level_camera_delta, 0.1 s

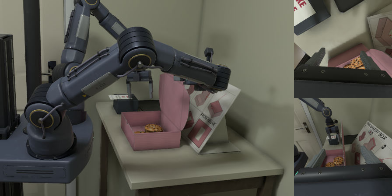R 178 284 1224, -27 24 93, 96 0 28, 97. L -3 461 1543, 12 99 -11, 95 -15 -28, 97. Base. Camera 587, 2 29 96, 100 -6 0

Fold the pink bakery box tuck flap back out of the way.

R500500500500500500500 L509494518481484504500 B500500500
